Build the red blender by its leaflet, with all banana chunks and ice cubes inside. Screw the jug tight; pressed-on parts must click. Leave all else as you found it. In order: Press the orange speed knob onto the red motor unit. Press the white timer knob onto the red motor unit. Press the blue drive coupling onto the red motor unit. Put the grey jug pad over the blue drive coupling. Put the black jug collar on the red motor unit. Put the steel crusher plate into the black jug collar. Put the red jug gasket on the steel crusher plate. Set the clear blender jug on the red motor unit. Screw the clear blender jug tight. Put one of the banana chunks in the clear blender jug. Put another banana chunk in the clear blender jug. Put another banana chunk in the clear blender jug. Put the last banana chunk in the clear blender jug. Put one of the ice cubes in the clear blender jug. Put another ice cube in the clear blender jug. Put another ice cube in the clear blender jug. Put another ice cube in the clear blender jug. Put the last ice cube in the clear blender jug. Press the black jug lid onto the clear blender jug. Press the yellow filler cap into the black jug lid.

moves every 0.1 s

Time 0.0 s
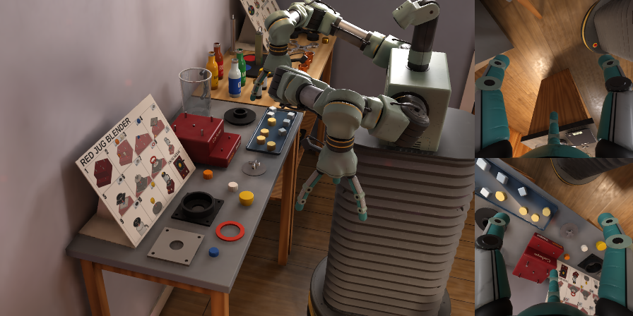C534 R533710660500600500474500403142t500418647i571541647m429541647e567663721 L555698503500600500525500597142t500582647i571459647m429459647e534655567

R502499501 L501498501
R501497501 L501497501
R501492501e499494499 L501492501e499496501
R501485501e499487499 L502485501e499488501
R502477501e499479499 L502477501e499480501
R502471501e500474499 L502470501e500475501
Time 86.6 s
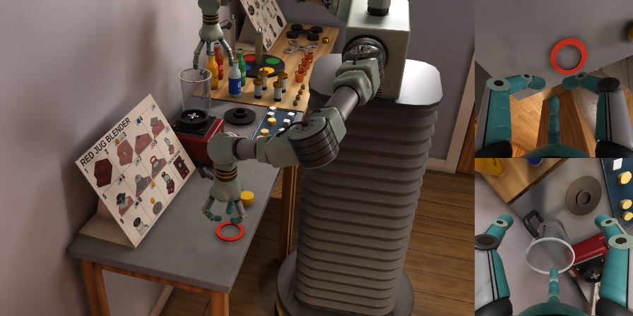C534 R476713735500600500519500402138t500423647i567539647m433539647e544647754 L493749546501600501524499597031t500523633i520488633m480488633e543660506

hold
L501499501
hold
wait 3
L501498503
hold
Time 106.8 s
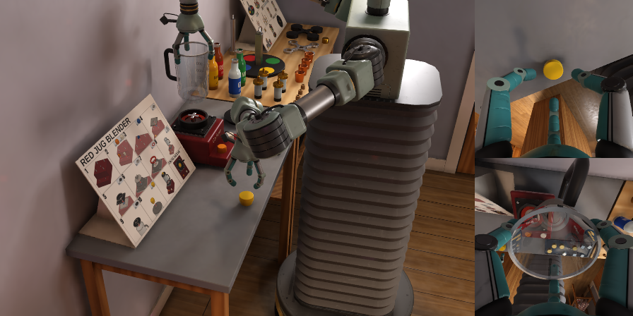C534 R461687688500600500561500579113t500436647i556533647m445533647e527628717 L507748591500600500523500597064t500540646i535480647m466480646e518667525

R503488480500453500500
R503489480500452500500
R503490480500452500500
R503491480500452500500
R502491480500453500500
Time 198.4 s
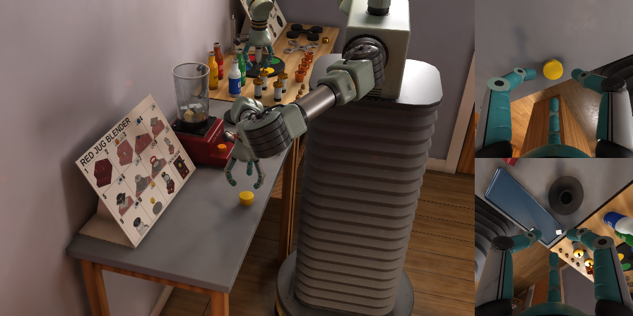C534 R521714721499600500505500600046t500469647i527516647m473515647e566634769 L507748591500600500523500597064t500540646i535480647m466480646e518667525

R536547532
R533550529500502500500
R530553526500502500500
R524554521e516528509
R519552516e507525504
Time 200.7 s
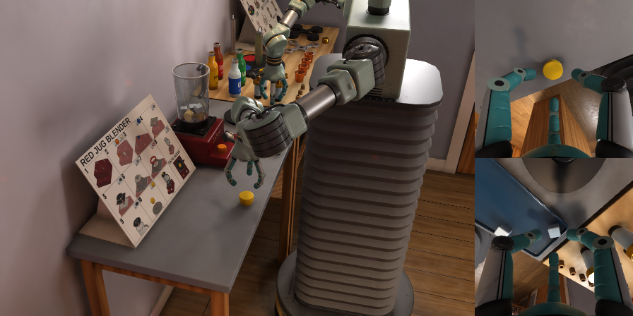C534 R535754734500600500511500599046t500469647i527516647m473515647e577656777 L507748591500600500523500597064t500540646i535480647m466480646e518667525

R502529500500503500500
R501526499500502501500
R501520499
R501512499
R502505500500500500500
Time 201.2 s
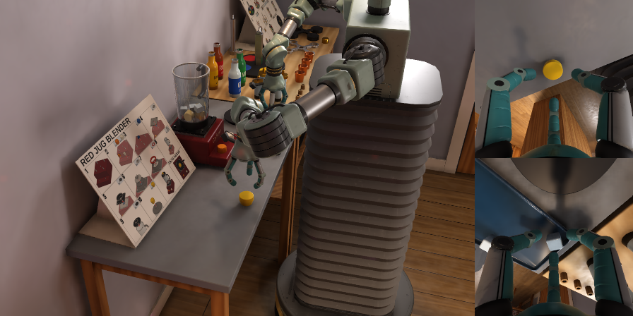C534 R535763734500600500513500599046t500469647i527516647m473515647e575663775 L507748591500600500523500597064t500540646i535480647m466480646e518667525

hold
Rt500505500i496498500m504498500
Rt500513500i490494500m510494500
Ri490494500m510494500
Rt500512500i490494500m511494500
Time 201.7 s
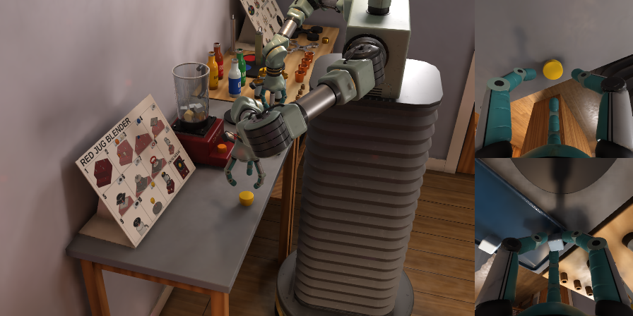C534 R536764734500600500513500599027t500480647i520511647m481511647e575663775 L507748591500600500523500597064t500540646i535480647m466480646e518667525

R501499499t500503500m505497500
Rt500504497i495497497m505497497
Rt500508495i490494494m510494494
Rt500513494i487491492m514492492
Rm512492493
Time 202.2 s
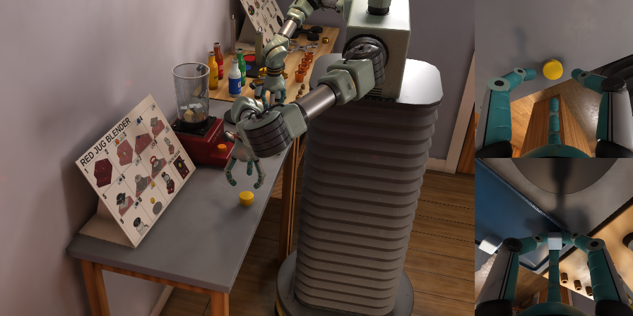C534 R535764734500600500513500599019t500482646i517513646m489507644e575663775 L507748591500600500523500597064t500540646i535480647m466480646e518667525

Ri489489493m506496496
Rt500511495i490487493m501499500
Rt500507496i494488495m496502502
Rt500507497i495488496
Rt500508496i495487495
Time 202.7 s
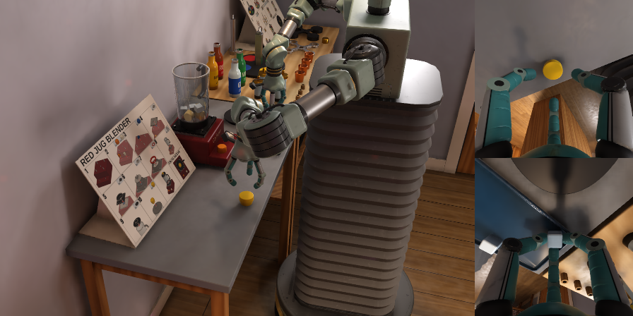C534 R535764734500600500513500599020t500482646i517512646m487507644e575663775 L507748591500600500523500597064t500540646i535480647m466480646e518667525

R501496500t500509496i494489495m504498498
R501483500
R500467499i492489495
R496448496m503499499
R492437492m502500499e501465502 Le499501501
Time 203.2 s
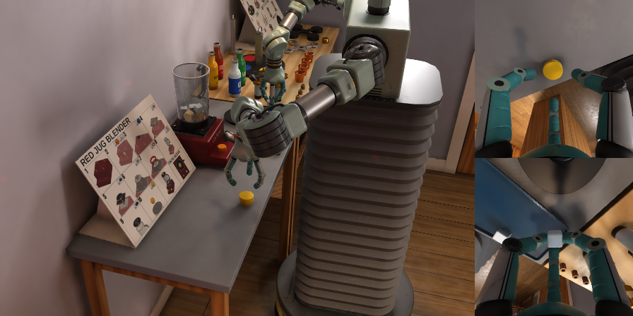C534 R535752733500600499513501599018t500482646i518511646m491506643e577658776 L507748591500600500523500597064t500540646i535480647m466480646e518667525

R486431486t500510496i491488494m502499499e494462498
R481431481t500511495i489487493m503498498e487462494
R475434476e479464489
R470437472m503498498e471465483
R467440469
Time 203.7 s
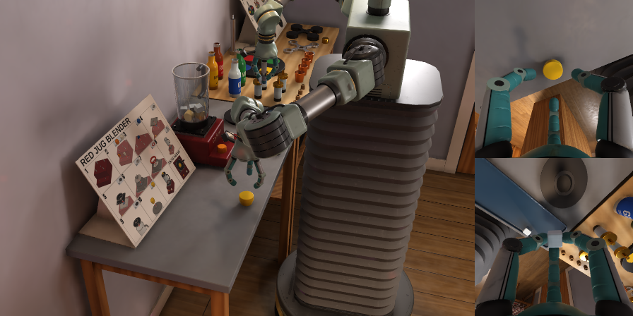C534 R525725725500600500513501599017t500482646i518511646m491505642e572643774 L507748591500600500523500597064t500540646i535480647m466480646e518667525

R465443466
R462446464
R460449462
R458452461
R458454459
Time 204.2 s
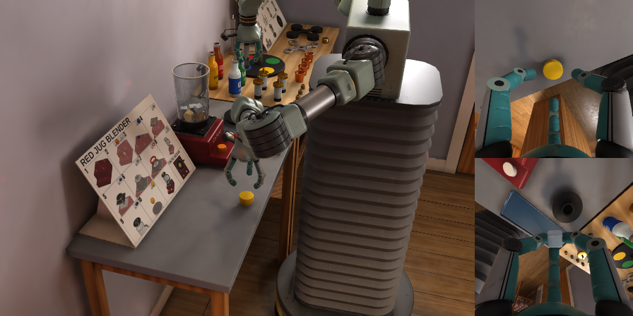C534 R508703709500600500513500599017t500482646i518511646m491505642e556629761 L507748591500600500523500597064t500540646i535480647m466480646e518667525

R456457458
R455459457
R453462456
R453465456
R451469455i489486493m502499499
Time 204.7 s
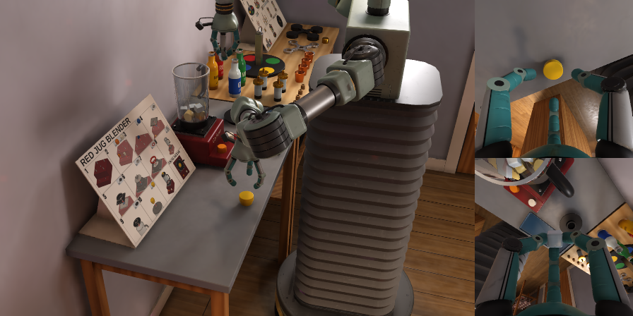C534 R488687691501600500513500599017t500482646i518511646m491505642e541620741 L507748591500600500523500597064t500540646i535480647m466480646e518667525

R451473454
R449479452
R450487453
R455503458
R464518467
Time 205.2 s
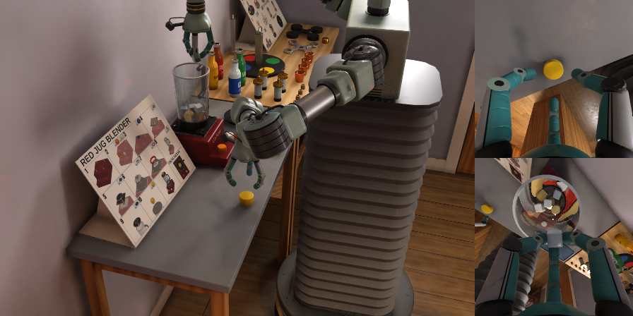C534 R467682671501600500513500599017t500482646i519511646m491505642e528620711 L507748591500600500523500597064t500540646i535480647m466480646e518667525

R479527480
R491528492t500508496i491491495m501499499
R499521500t500503499i497496499m501500500
R502512502t500499500i501500500m499500500
Rt500498500i502501500m498501500
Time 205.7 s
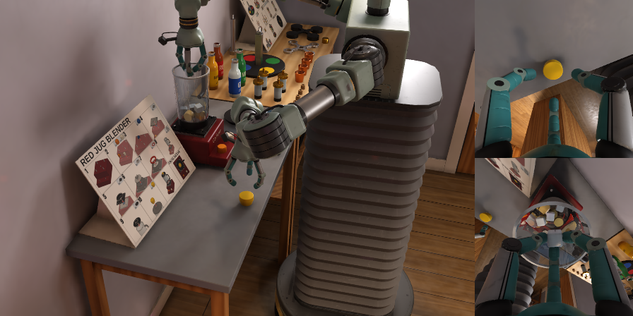C534 R462691667500600500513500599020t500480647i520512647m491506642e524628704 L507748591500600500523500597064t500540646i535480647m466480646e518667525

R502500501t500497499i503501499m497502500
Rt500496500i503502500m496503501
Rt500493500i506503500m490505503
Ri503502500m490506503
Ri501500500m491505503
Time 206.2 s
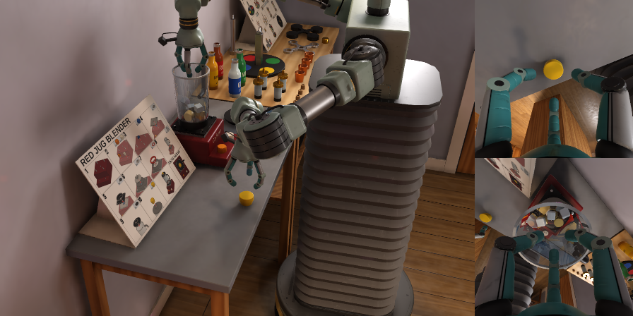C534 R462691667500600500513500599036t500473646i525515646m481511645e523628704 L507748591500600500523500597064t500540646i535480647m466480646e518667525

Rm494503502
R503499502
R504499503
Rm499501500
hold
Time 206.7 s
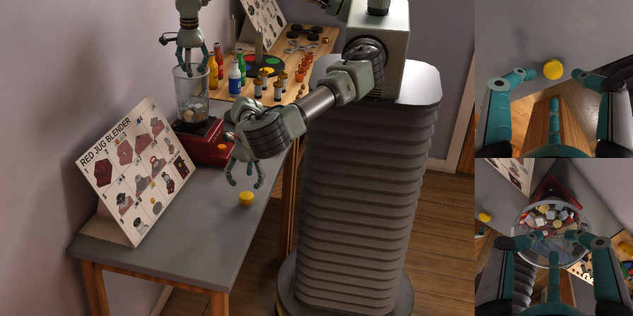C534 R463691668500600500513500599039t500472646i524514646m477514646e524628705 L507748591500600500523500597064t500540646i535480647m466480646e518667525

hold
R504483502t500498500i502501500m498501500
R508469504500499500500t500497500i503502500m497502500
R523465513500497500500
R540475523500494500500m498501500
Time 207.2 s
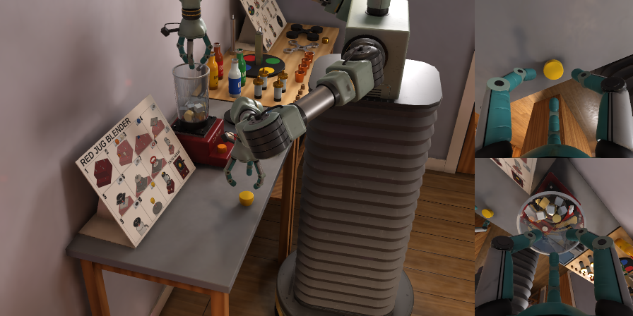C534 R466683670500600500511500599045t500469646i527515646m474515646e526623706 L507748591500600500523500597064t500540646i535480647m466480646e518667525

R553493532500492500500
R558508535500492500500
R559520535500492500500
R558527532500493499500
R557530530500493499500
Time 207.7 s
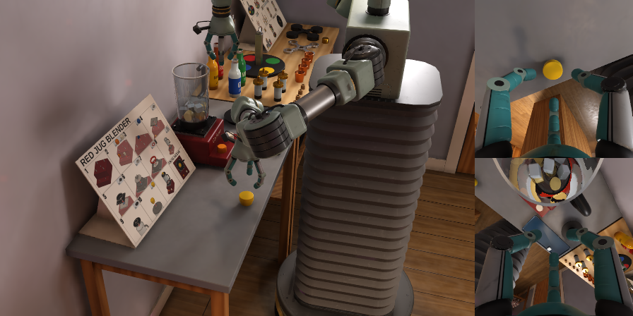C534 R489688684499600500500500600046t500469646i527516646m473516646e536619733 L507748591500600500523500597064t500540646i535480647m466480646e518667525

R557532528500493499500
R556533528500494499500
R556534527500494500500
R555536526500494500500
R555537525500494500500
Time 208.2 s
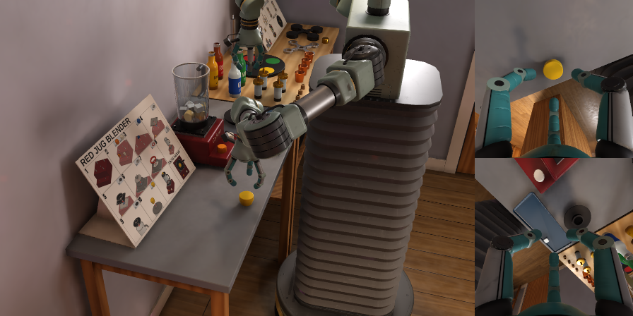C534 R512703695499600500491500600046t500469646i527516646m473516646e547626752 L507748591500600500523500597064t500540646i535480647m466480646e519667525

R554539523500495499500
R553541522500495499500
R551544520500495499500
R550546519500495500500
R547548517500496500500
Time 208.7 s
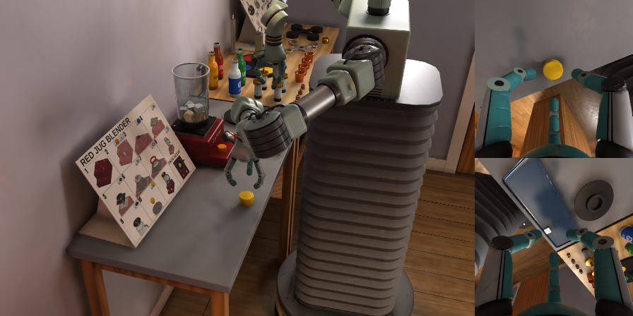C534 R534722704500600500483500599046t500469646i527516646m473516646e557637764 L507748591500600500523500597064t500540646i535480647m466480646e518667525

R544551515500497500500
R537553512500497500500
R530553509
R520547505500498500500
R512538503e499526499
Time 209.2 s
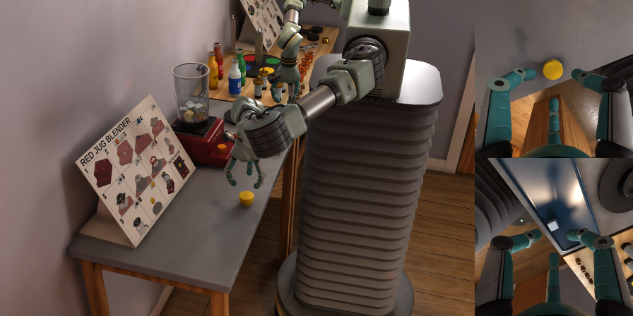C534 R547744708500600500480500598046t500469646i527516646m473516646e563653769 L507748591500600500523500597064t500540646i535480647m466480646e518667525

R505527501e497517498
R502518500
R501509499
R501504500
R501500500
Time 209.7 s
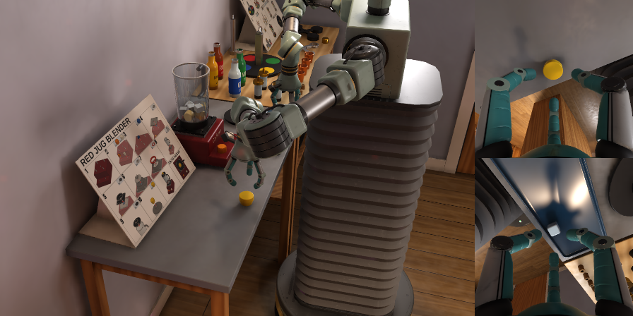C534 R547750708500600500479500598046t500469646i527516646m473516646e562658769 L507748591500600500523500597064t500540646i535480647m466480646e518667525

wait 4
R500499499
R500499498
hold
hold
hold
R502508501500496500500
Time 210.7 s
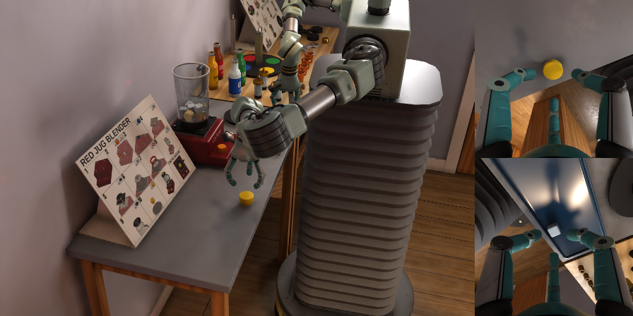C534 R547750708500600500479500598046t500469646i527516646m473516646e561659768 L507748591500600500523500597064t500540646i535480647m466480646e518667525

R502518501500492500500
R503527501500491500500
R502529501499492500500
R502526501e503522498
R501520501e506521500
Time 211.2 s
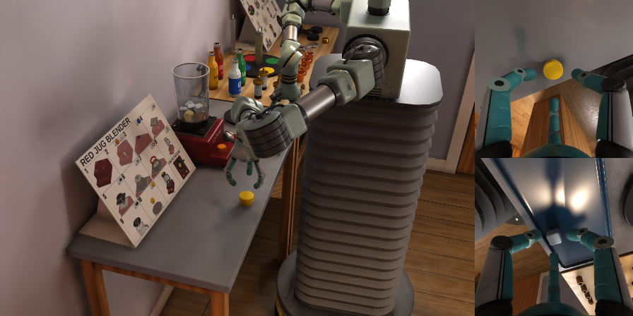C534 R547760708500600500469501595046t500469646i527516646m473516646e560665767 L507748591500600500523500597064t500540646i535480647m466480646e518667525

R501512500
hold
hold
Rt500504500i497498500m503498500
Rt500512500i490494500m510494500
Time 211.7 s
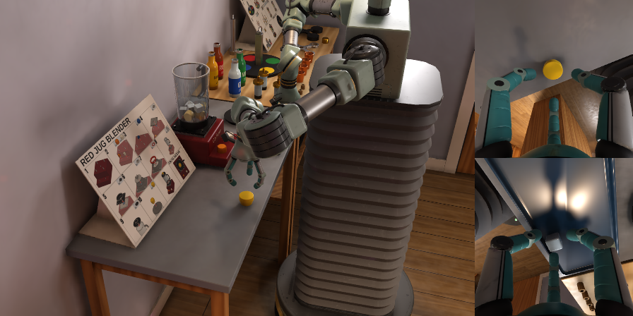C534 R547764708500600499469501595045t500470646i527515646m474515646e562669767 L507748591500600500523500597064t500540646i535480647m466480646e518667525

hold
Rt500512500i490494500m510494500
Rt500501499i499499499m501499499
Rt500503497i496498497m506496496
Rt500507495i492495494m511492493
